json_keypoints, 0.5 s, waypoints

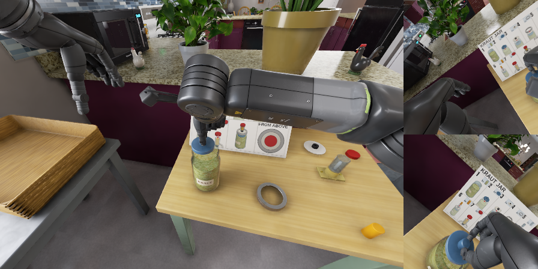R 530 56 217, 0 0 -100, 100 -1 0, 5, tips 19 33 124, 17 62 125, 6 45 63, -10 43 56, -22 42 51. L 478 261 373, 0 0 -100, -100 0 0, 96, tips 15 12 123, 21 -106 124, 4 -106 125, -13 -107 122, -28 -104 102. Base. Camera 211 13 510, 75 12 -65, 13 -99 -3
{"right": {"points": [530.5, 56.2, 337.2, 517.5, 56.1, 217.3, 543.0, 55.9, 217.2], "thumb": [18.6, 32.7, 123.8], "index": [17.3, 61.5, 124.9], "middle": [6.5, 44.7, 62.7], "ring": [-10.4, 43.2, 56.0], "little": [-22.2, 42.3, 51.0]}, "left": {"points": [478.3, 261.7, 493.3, 420.1, 261.5, 373.4, 536.1, 261.4, 373.3], "thumb": [15.1, 12.0, 123.1], "index": [21.1, -105.7, 124.2], "middle": [4.0, -106.2, 125.3], "ring": [-12.5, -106.9, 121.5], "little": [-28.1, -104.4, 102.2]}, "base": [0.0, 0.0, 0.000]}

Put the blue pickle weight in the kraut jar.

{"right": {"points": [527.4, 49.1, 310.3, 517.3, 49.2, 190.4, 537.3, 49.2, 190.3], "thumb": [19.5, 52.7, 116.7], "index": [18.9, 41.6, 117.0], "middle": [6.5, 43.7, 64.0], "ring": [-10.8, 42.8, 55.6], "little": [-21.8, 42.2, 51.0]}, "left": {"points": [479.0, 260.9, 493.6, 420.9, 260.8, 373.6, 536.9, 260.8, 373.5]}, "base": [-0.1, -0.3, 0.000]}
